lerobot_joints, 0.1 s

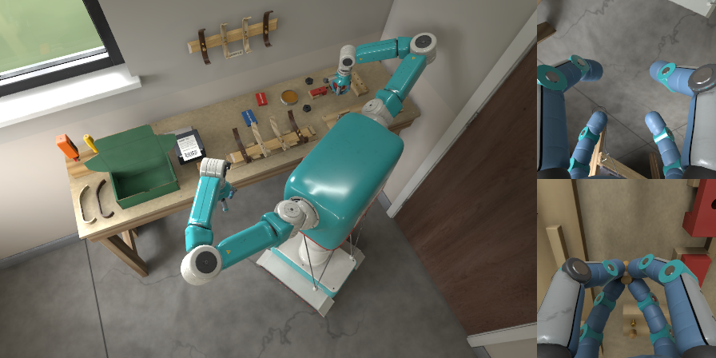R joints 54 114 -66 128 -80 68 -78, 295 -471 83, 0 0 -100, 29 -96 0, 9, tips 0 -11 122, 11 0 122, 0 11 122, -11 0 123. L joints 93 98 -70 136 -65 90 -56, 295 330 205, 0 0 -100, -42 -91 0, 56, tips 0 34 123, 35 0 123, 0 -35 123, -34 0 123. Torso joints 429. Base. Camera -170 663 1363, 29 -38 -88, -78 -62 1
{"right_j1.pos": 53.8, "right_j2.pos": 113.7, "right_j3.pos": -65.9, "right_j4.pos": 128.1, "right_j5.pos": -80.1, "right_j6.pos": 68.1, "right_j7.pos": -78.0, "right_grip.pos": 7, "right_thumb_x.pos": 0.0, "right_thumb_y.pos": -11.2, "right_thumb_z.pos": 122.1, "right_index_x.pos": 10.8, "right_index_y.pos": 0.0, "right_index_z.pos": 122.3, "right_middle_x.pos": 0.0, "right_middle_y.pos": 11.2, "right_middle_z.pos": 122.2, "right_ring_x.pos": -11.4, "right_ring_y.pos": 0.0, "right_ring_z.pos": 122.7, "left_j1.pos": 92.9, "left_j2.pos": 98.3, "left_j3.pos": -69.7, "left_j4.pos": 136.4, "left_j5.pos": -64.7, "left_j6.pos": 90.0, "left_j7.pos": -56.0, "left_grip.pos": 44, "left_thumb_x.pos": 0.0, "left_thumb_y.pos": 34.4, "left_thumb_z.pos": 123.0, "left_index_x.pos": 34.5, "left_index_y.pos": 0.0, "left_index_z.pos": 122.7, "left_middle_x.pos": 0.0, "left_middle_y.pos": -34.8, "left_middle_z.pos": 123.3, "left_ring_x.pos": -34.3, "left_ring_y.pos": 0.0, "left_ring_z.pos": 122.7, "t1.pos": 429.1, "forward.pos": 0.0, "left.pos": 0.0, "turn_left.pos": 0.0}

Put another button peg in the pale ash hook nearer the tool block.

{"right_j1.pos": 56.0, "right_j2.pos": 104.8, "right_j3.pos": -61.8, "right_j4.pos": 132.6, "right_j5.pos": -83.6, "right_j6.pos": 73.5, "right_j7.pos": -63.8, "right_grip.pos": 0, "right_thumb_x.pos": 0.0, "right_thumb_y.pos": -4.6, "right_thumb_z.pos": 118.6, "right_index_x.pos": -1.5, "right_index_y.pos": 0.0, "right_index_z.pos": 115.5, "right_middle_x.pos": 0.0, "right_middle_y.pos": -1.0, "right_middle_z.pos": 115.5, "right_ring_x.pos": 1.3, "right_ring_y.pos": 0.0, "right_ring_z.pos": 115.9, "left_j1.pos": 92.9, "left_j2.pos": 98.3, "left_j3.pos": -69.8, "left_j4.pos": 136.4, "left_j5.pos": -64.7, "left_j6.pos": 90.1, "left_j7.pos": -56.0, "left_grip.pos": 44, "left_thumb_x.pos": 0.0, "left_thumb_y.pos": 34.5, "left_thumb_z.pos": 123.0, "left_index_x.pos": 35.2, "left_index_y.pos": 0.0, "left_index_z.pos": 122.4, "left_middle_x.pos": 0.0, "left_middle_y.pos": -34.7, "left_middle_z.pos": 123.4, "left_ring_x.pos": -34.0, "left_ring_y.pos": 0.0, "left_ring_z.pos": 122.7, "t1.pos": 429.1, "forward.pos": -0.2, "left.pos": 0.0, "turn_left.pos": 0.0}
